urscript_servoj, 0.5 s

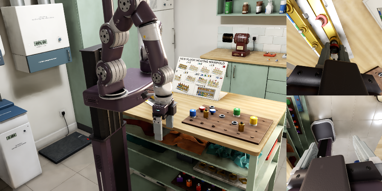R joints 13 15 18 128 0 18 -13, 329 -248 269, 0 0 -100, 0 -100 0, 94. L joints 111 54 25 60 0 40 0, -121 651 155, -1 1 -100, 93 36 0, 24. Torso joints 908. Base. Camera 693 -1024 759, -46 81 -37, 88 48 -6
servoj([0.2202, 0.2669, 0.3159, 2.2397, 0.0009, 0.3203, -0.2211]) # right
rq_move(0) # right
servoj([1.9438, 0.9405, 0.4394, 1.0484, -0.0045, 0.7057, 0.0001]) # left
rq_move(189) # left
set_torso([0.908])
set_base([0.000, 0.000, 0.0000])

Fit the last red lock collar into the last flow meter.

servoj([0.2188, 0.2661, 0.3159, 2.2404, -0.0002, 0.3203, -0.2187]) # right
servoj([1.9435, 0.9757, 0.4392, 1.0276, -0.0045, 0.6892, 0.0004]) # left
rq_move(254) # left
